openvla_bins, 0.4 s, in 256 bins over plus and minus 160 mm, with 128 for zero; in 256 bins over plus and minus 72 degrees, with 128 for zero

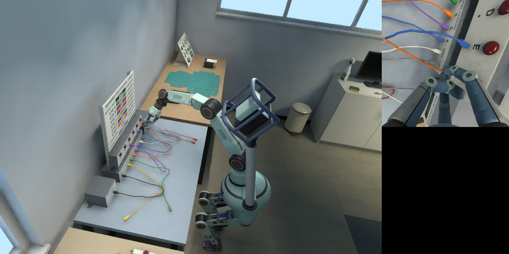R -306 -14 1726, -55 78 29, -82 -57 -5, 12, tips 0 27 107, 7 1 146, -8 1 146. Base. Camera 1236, 10 -79 -61

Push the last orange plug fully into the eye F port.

122 125 129 128 128 128 35 128 128 128 128 135 129 130 135 129 128 128 128
